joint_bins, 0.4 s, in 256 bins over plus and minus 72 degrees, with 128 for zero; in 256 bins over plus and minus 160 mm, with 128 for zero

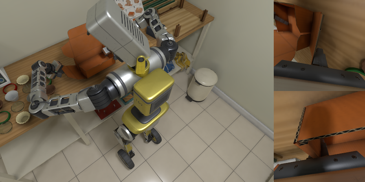R joints 93 30 -120 100 54 -54 90, 522 -118 26, 48 3 -87, 1 100 4, 9. L joints 61 52 -65 81 102 -65 20, 529 224 74, 17 -57 -80, 1 82 -58, 0. Torso joints 451. Base. Camera -356 372 1007, 40 -37 -84, -66 -75 2

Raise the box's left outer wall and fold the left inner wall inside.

129 123 125 125 129 125 129 15 132 124 123 132 125 132 138 70 128 128 128 128
